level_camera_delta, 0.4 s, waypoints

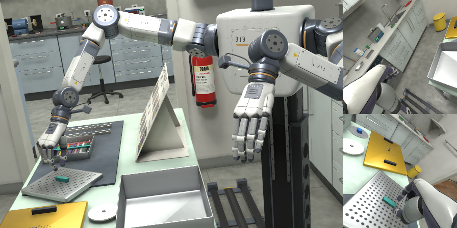R -432 556 1363, -1 100 1, -47 0 -88, 9, tips 15 29 124, 16 64 125, 6 44 74, -10 41 66, -21 39 60. L 130 383 939, 0 100 0, 51 0 86, 96, tips 15 12 123, 21 -106 124, 4 -106 125, -13 -107 122, -28 -104 102. Base. Camera 631, -3 30 95, 99 11 0

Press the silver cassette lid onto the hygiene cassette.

R502507487500503499501t500500500i500500500m500500500r500500500l500500500 L500500501500500500500
